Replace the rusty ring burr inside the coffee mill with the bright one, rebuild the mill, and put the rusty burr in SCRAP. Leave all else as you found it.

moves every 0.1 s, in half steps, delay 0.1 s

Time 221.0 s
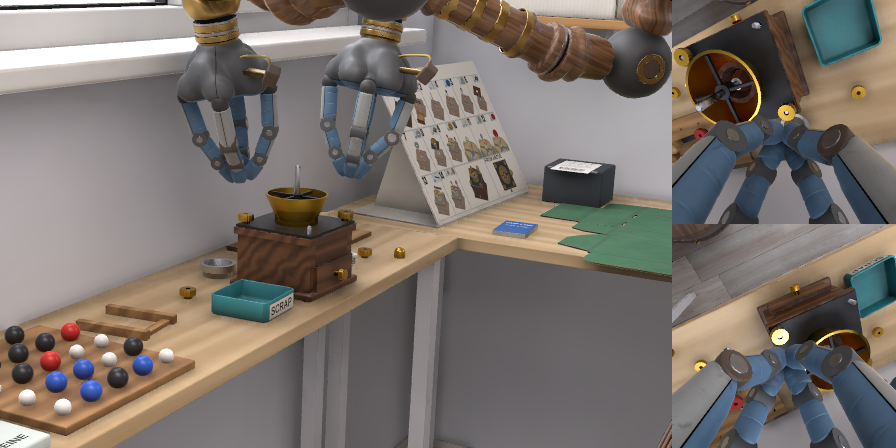C513 R503572646483597485402484510000t500491680i513501680m500511681r488501681e612535681 L464572632517597515493516402000t500509680i513500680m501490681r489499681e507501533

Rr508500496 Lt500494496
Re496498518 Lm501508495
Rt500505497e489494543 Lr508499495
Rr507501496e484490559 Lt500495497i493500496
Re482488562
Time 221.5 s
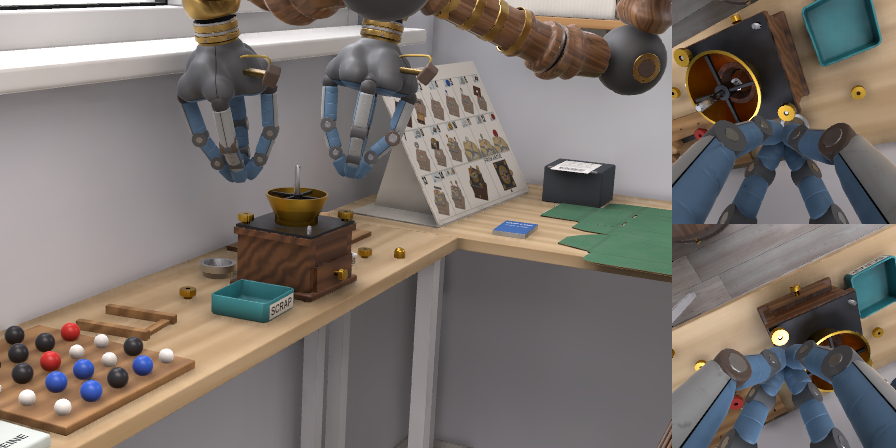C513 R503572646483598486402484510000t500491680i513501680m500511681r488501681e610534689 L464572632517597515493516402000t500509680i513500680m501489680r489499681e507501533

Rm501493495e480486561 Lm501508496
Ri493501496e479484561
Re477480560
Rt500504497i494501496e475478559 Lt500496497i494500497r507499496
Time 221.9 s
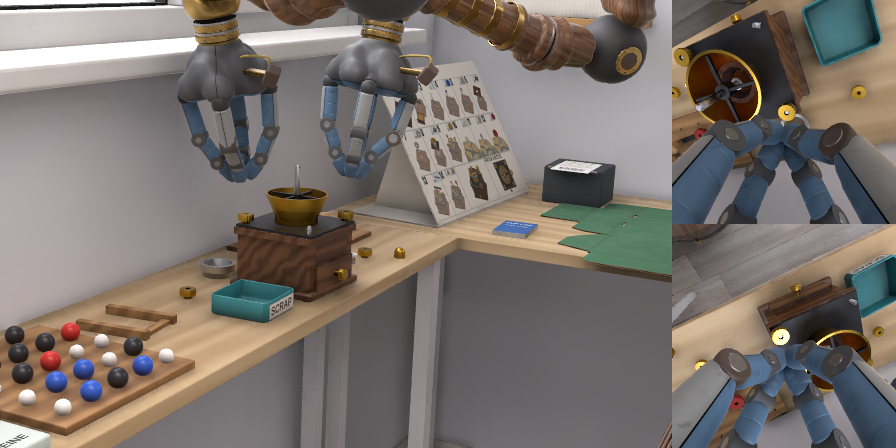C513 R504572646483598486402484510001t500491680i512501680m501511680r488502680e606530702 L464572632517597515493516402001t500509679i513500680m501489680r489499681e507501533

Re474476556
Rr506501496e472474555 Lr507498496
Ri494500497e470472555 Lm501507496
Rm500493497e471470553 Li494500496
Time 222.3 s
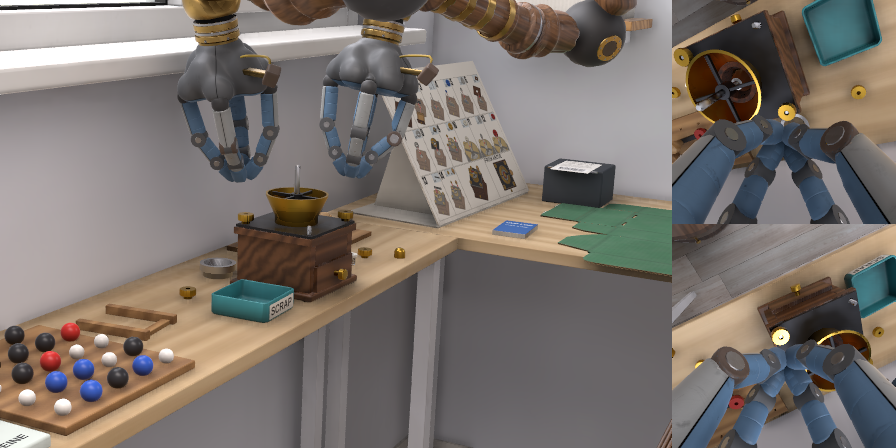C513 R504572646483598486402484510000t500491679i513501680m501511680r488502680e600524714 L464572632517597515493516402001t500510679i513500680m501490680r489499680e507501533

Re470468550 Lr507499496
Rr506501497e468466549
Rm500493496e465464548 Li494501497m501507496
Re466462546
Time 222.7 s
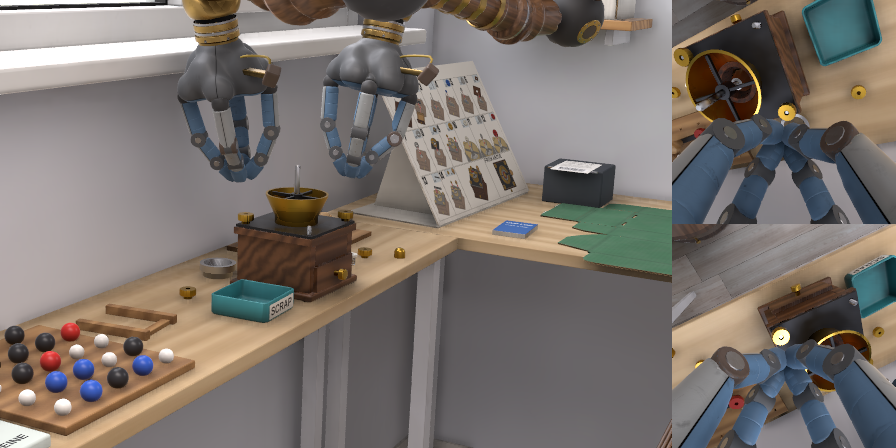C513 R504572646483598486402484510000t500491679i513501680m501511680r488502680e593517725 L464572632517597515493516402000t500510679i513501679m502490680r489499680e507501533

Ri494500497e465460543 Lm501506496
Re464458540
Rm499494497e463456538 Li494501497r506499497
Re461454537 Lt500496498
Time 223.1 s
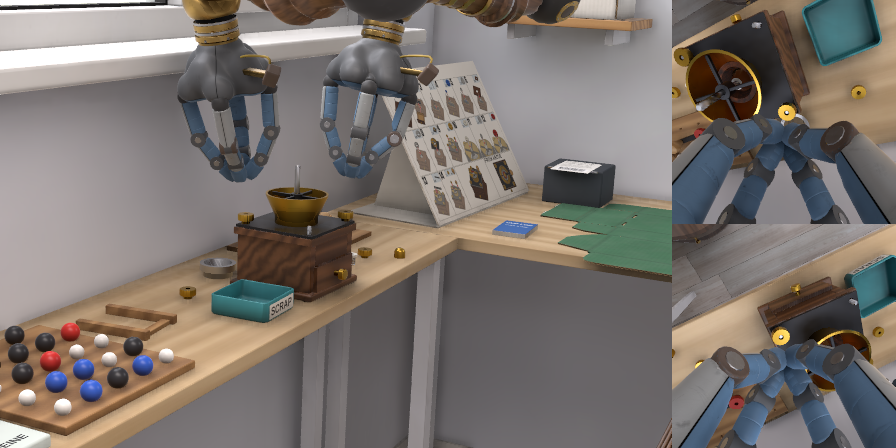C513 R504572646483598486402484510000t500491679i513501680m501511680r488502680e585507734 L464572632517597515493516402001t500510679i513501679m502490679r489499680e507501533

Re460452534
Rt500503498e460452530
Ri495500497r506500497e459450527
Re460452524 Li495501497
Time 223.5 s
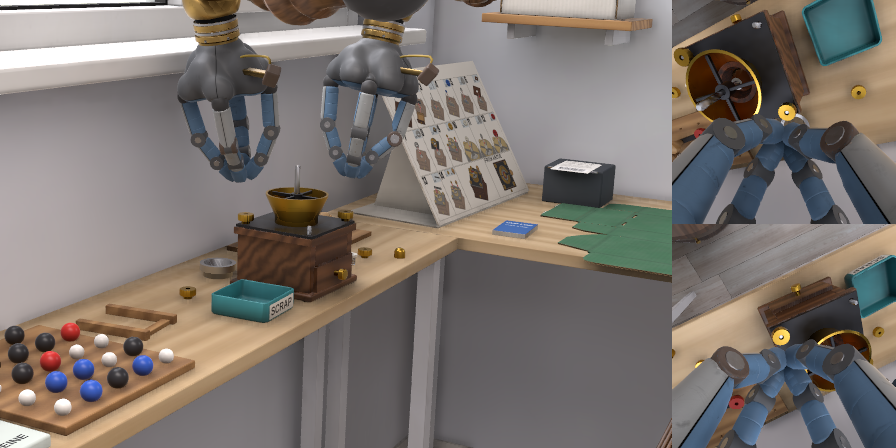C513 R504572646483598486402484510001t500491679i513501680m500511680r488501680e576497741 L464572632517597515493516402001t500510679i513501679m502490679r489499680e507501533

Re474468514
Rm500494496r505500497
Lt500497497
Ri495500497
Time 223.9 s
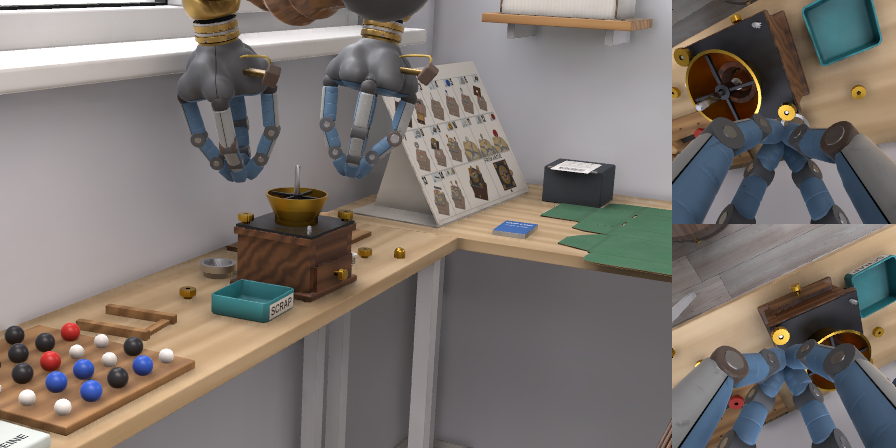C513 R504572646483597486402484510001t500491679i513501679m501511679r488501680e572493743 L464572632517597515493516402001t500510679i513501679m502490679r489499680e507502533

hold
Lm500505497
R502502501496518498500 L503502499504518502500t500496498
R501508498490556493500 L504508502510556507500t500501500i499501500m501500500r500500499
R499512497486584491500e555572457 L505512503513584510500i498501500
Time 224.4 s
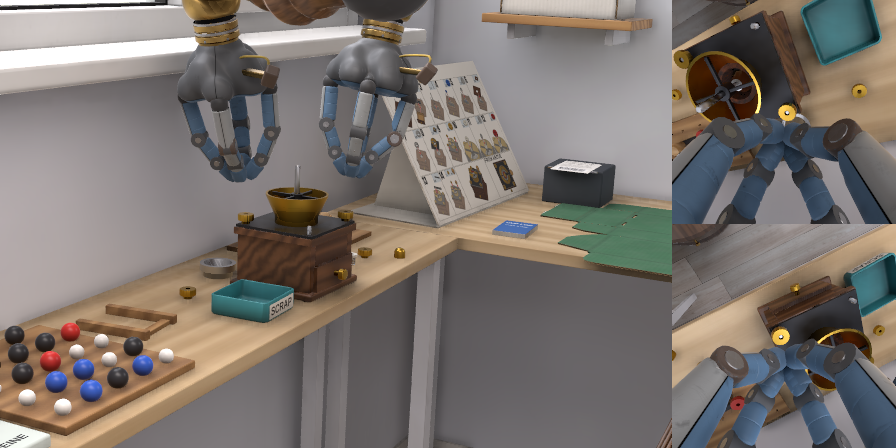C513 R503573646483597485405488529001t500491679i513501679m501511679r488501680e577498741 L464573633517597515473519406002t500511678i514501679m502489679r488499680e506500532

R497518497484592492500e564576448 L505518504515592509500
R498526495483592494500m500495497e568578439 L506524505516592508500r502499499
R498528495485590495500e568576430 L508526506516592508500i496500499m501502499
R498526495485588495500e566568425 L506524505516590508500e473474516
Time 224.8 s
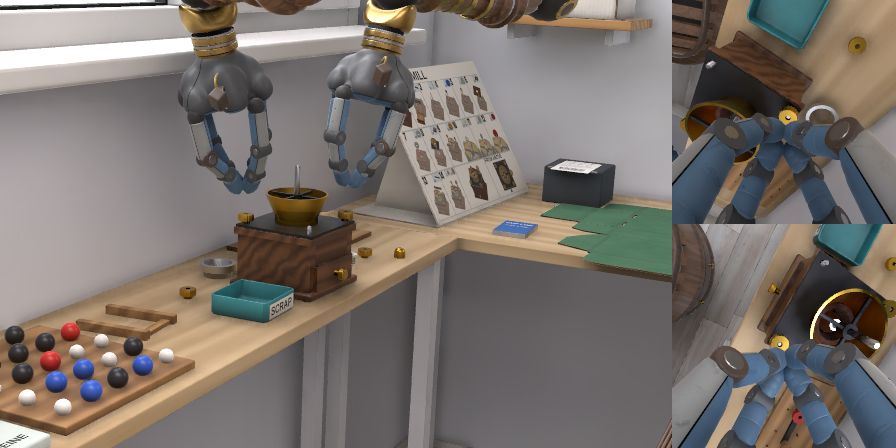C513 R503578645479597486440499580001t500491679i513501679m501511679r488501679e592515727 L465578634521597513422525442004t500513679i514502680m502489680r487499680e500494534

R497522497482590496500e564562419 L505520503519588507500t500504499m501498499r497499499e469466514
R499516497480590495500e562556414 L505514503521590507500t500502498i497500497m501501497r501499498e474470512
R499516497483578494500m499495497e550544420 L504514502519578507500t500500498i496500496m501503497r503499497e485484513
R501524498491544496500 L505522503509544504500t500496497i492500494m501508495r508500496
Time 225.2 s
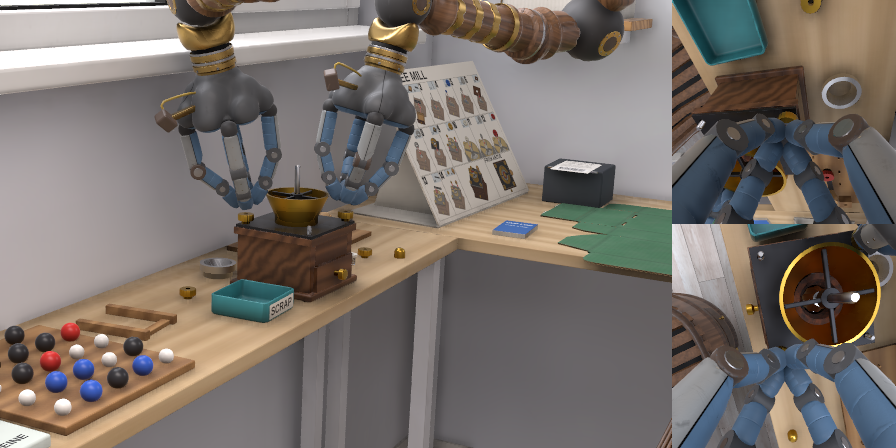C513 R501583644475596487511516598001t500491679i513501679m501511679r488501679e606527710 L466583634524596512404523514007t500515677i512503679m503488678r488498678e495489536

R502528501502500501500 L503526499500500500500t500492495i486500491m501514492r514500492
R503520503514454509500m499495497r503500498 L502518501489452495500t500493496i488500493m500513493r512500493
R501518503522420510500t500503498e448458579 L504516502480420491500t500490496i484500491m499517490r515500491
R498516504525406512500i495500497r502502499e431446587 L504514502476408489500i484499491m499517490r515500491
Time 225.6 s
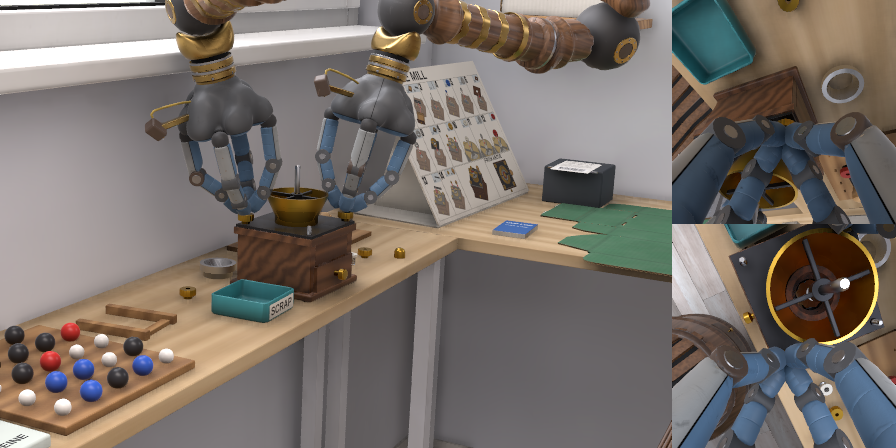C513 R502585644474596488493510599001t500490679i513500679m502510678r490500677e601523717 L466585634524596512403524495003t500512675i510502677m503490677r491499677e497491538

R497516503525404512500t500503497e427438581 L504514500475404488500t500490496
R497514503524406509500i496500498r501503500e425432571 L507514499476404489500m498517490r515501491
R496514505524406509500t500503498i496500498m499497499e420428562 L509514500477406487500t500491496i483499491m498518490
R497514505525406512500t500503498e419424555 L512514499477406487500r516502491
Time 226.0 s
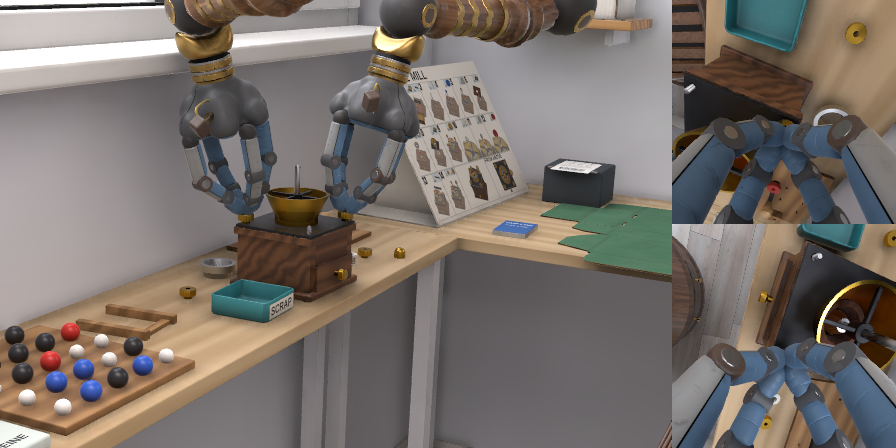C513 R502585644475596488423488563002t500489678i513499679m501510678r491499676e585509733 L465585635523597512440524423001t500510676i511501678m503489678r491498677e500496538

R497512505525406514500r499505501e419420546 L512514499475406486500
R496512505525404512500t500509495i488500493m499489494r507504497e418416535 L511514501475406486500m498519489
R496512505525404512500t500514493i481500489m499482489r514503493e415414522 L513514501475406486500t500491496
R496512505525406512500t500515493i480500489m499481489r515502493e414412513 L511514501477406487500i482499489m497520489r516502491
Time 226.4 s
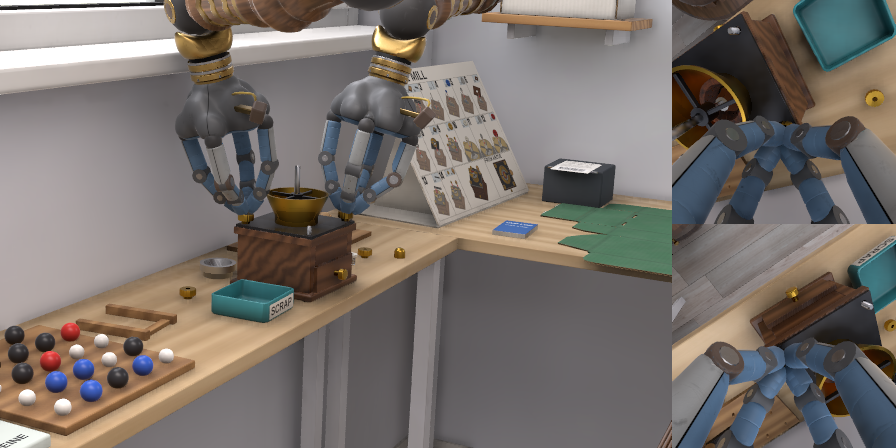C513 R503585644475596488404474494001t500490678i512499678m501510678r491500675e567490741 L465585634523597511508510401002t500510677i511501678m503489679r492498677e505501540

R494512504525406512500m499481489r516502492e415412503 L511514501477406487500t500490495
R492512503525404514500t500514493i481500489m499480489r517501492e416410492 L511514501477404487500t500493497i487499493m497514493r511502495
R492512503525404514500t500499500i499500500m499499500r495500503e416410481 L511514501475404486500t500497498i492499496m497509495r506502497
R492512498525402512500t500502500i496500500m499496499r499500502e415408469 L509514500475402486500t500496498i491499495m497511494r506502497
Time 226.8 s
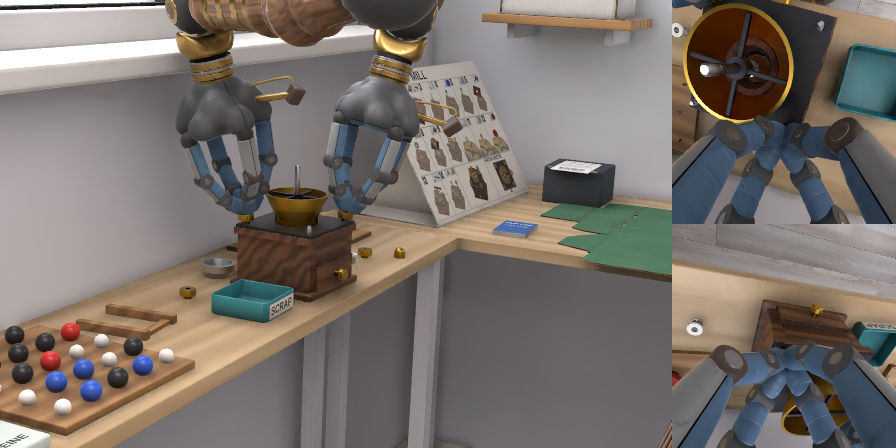C513 R503585645475596488429473435000t500491678i511500679m501511679r491501677e550470741 L465585635523597512566493425002t500510678i511501679m504489680r493497677e510506543

R492512498527400513500m499495499r501499502e416410457 L507514499475400486500t500495497i489499494m496513493r507503496
R494512499527400513500t500504500i495500500r502500501e421414446 L506512496475402486500t500494497i488499493m496514492r507503497
R494514499527402513500r505500500e426420435 L507512494475402488500t500493496i486499492m495516491r507503496
R494516499527402513500t500506497i492500496m500491496r507500496e428420423 L507512494473400487500t500492496i485499492m495517491r508503496
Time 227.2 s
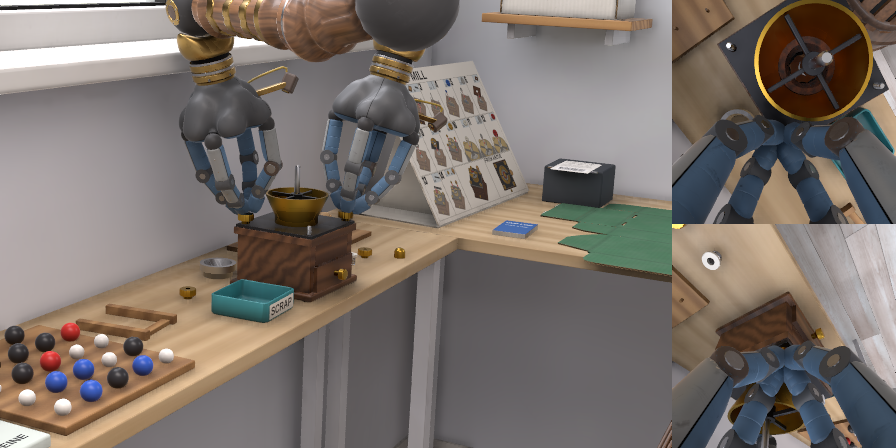C513 R503585645475596488504488401003t500490680i510501680m500512681r488501681e533449731 L465585635523597512597477501004t500511678i512501679m506488680r495497675e515512547

R492512498527400513500t500509495i489499494m500486492r512499493 L507510494474400486500t500491495i484499491m494518490r509503495
R493510497527402513500t500510494i487499493m501484491r513499492 L508508493475402486500t500490495i483498490m494519489r510503494e522518519
R493500497520428509500t500511494i486499492m501484491r514499492e469460448 L510498493481428489500t500493496i487498492m493515492r506502496e510508507
R491486496509468504500t500508496i489500495m501487494r511500495e497488497 L511484494490468493500t500499499i495499497m492507497r499502501e496498498
